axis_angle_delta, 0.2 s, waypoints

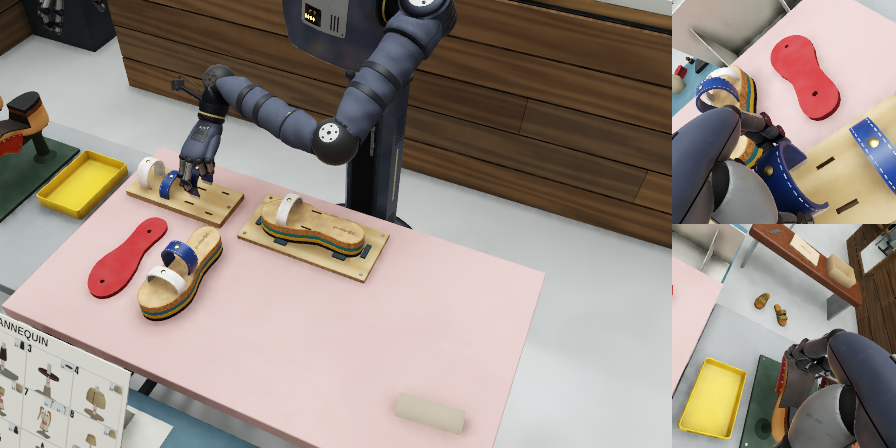R 469 -393 1203, 0 0 -100, 100 0 0, 96, tips 15 -12 123, 21 106 124, 4 106 125, -13 107 122, -28 104 102. L 464 -98 906, 1 0 -100, -98 -21 -1, 61, tips 15 -10 125, 23 -86 125, 6 -86 125, -9 -40 59, -19 -35 60. Base. Camera 1164 813 1919, -55 -41 -73, -60 80 1

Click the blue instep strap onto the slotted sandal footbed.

right position: 0.0 0.1 0.0; rotation: -0.99 -0.13 0.00 0.1
left position: -1.4 5.2 3.0; rotation: 0.73 0.38 0.56 0.9; gripper: 4.8; thumb: 0.5 -5.2 -1.7; index: -0.2 2.9 -0.5; middle: -0.1 2.8 -0.8; ring: 0.0 0.0 -0.1; little: 0.1 0.0 0.0
base: 0.0 0.0 0.0
